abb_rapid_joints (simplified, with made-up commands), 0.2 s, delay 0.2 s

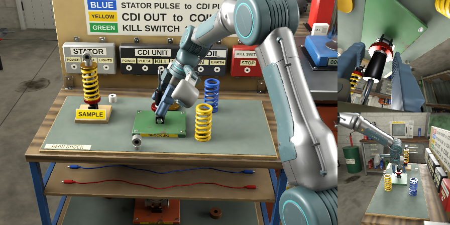R joints -7 35 88 31 56 -98, 635 179 90, 2 43 -90, -100 5 -1, 66. Torso joints 56. Base. Camera -477 437 777, 83 -21 -52, -25 -97 0
MoveAbsJ [-7.0,35.3,88.3,30.6,55.5,-97.9], v10, fine, tool0;
g_MoveTo 66.4;
Set_torso [56.3];
Set_base [0.0,0.0,0.0];

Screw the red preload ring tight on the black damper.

MoveAbsJ [-7.1,48.9,63.0,17.9,85.6,-137.9], v600, fine, tool0;
Set_base [0.2,0.1,0.0];
